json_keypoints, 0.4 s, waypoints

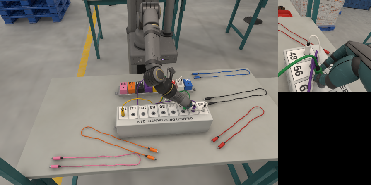R 589 129 138, -31 37 -87, 77 64 0, 3, tips 13 29 104, 13 50 105, 5 38 53. Base. Camera 1087 -102 748, -69 4 -72, 7 100 -1
{"arm": {"points": [627.0, 84.8, 242.6, 580.6, 122.0, 137.7, 598.1, 136.7, 137.7], "thumb": [12.7, 28.7, 104.5], "index": [13.1, 50.3, 105.1], "middle": [5.5, 38.0, 52.5]}, "base": [0.0, 0.0, 0.000]}

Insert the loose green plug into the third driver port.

{"arm": {"points": [626.7, 85.8, 238.6, 582.6, 122.7, 132.8, 597.9, 135.6, 132.8], "thumb": [13.6, 37.0, 102.1], "index": [14.5, 43.3, 103.2]}, "base": [0.1, 0.1, 0.000]}
